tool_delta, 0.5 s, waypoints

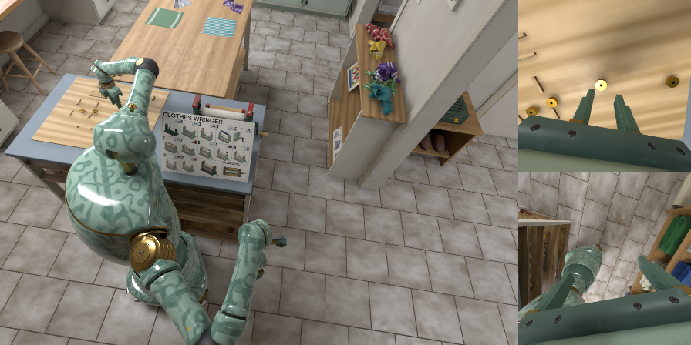R 55 946 273, 1 100 0, 37 0 -93, 110. L -643 1133 1111, 1 100 -2, 81 -1 -58, 34. Base. Camera 1219, 7 84 54, 100 -9 0

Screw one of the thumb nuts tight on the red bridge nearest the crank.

R500500500500500500500 L498492508501500502500
